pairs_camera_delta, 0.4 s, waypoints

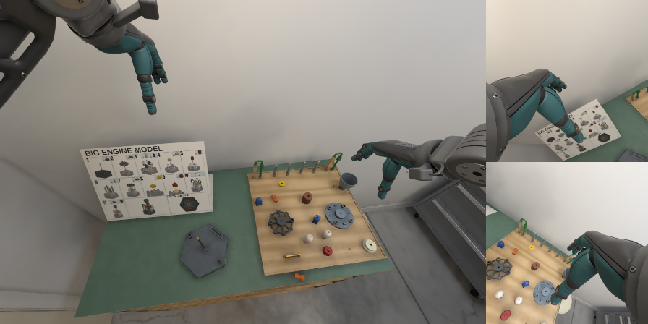R 328 32 475, 0 62 78, -12 -78 62, 96, tips 15 -12 123, 21 106 124, 4 106 125, -13 107 122. L -180 -147 380, 0 62 78, 12 77 -62, 96, tips 15 12 123, 21 -106 124, 4 -106 125, -13 -107 122. Base. Camera 722, 0 -63 -78

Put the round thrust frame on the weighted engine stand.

R: position x=+0 y=+2 z=-1 | L: position x=+0 y=+2 z=+0 | base forward=+13 left=+0 turn_left=+0.0
